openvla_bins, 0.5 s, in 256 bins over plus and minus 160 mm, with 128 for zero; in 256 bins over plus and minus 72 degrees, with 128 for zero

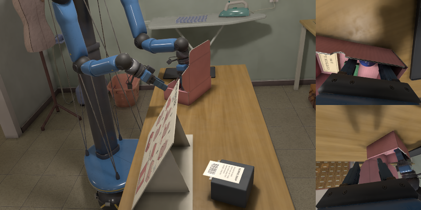R 23 -94 1464, 80 45 40, -24 -37 90, 52. L 163 -118 1699, 18 89 42, 59 -44 68, 61. Base. Camera 749, -10 -87 -48

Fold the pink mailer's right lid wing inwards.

186 155 82 121 114 106 140 120 70 109 125 146 134 243 128 128 128
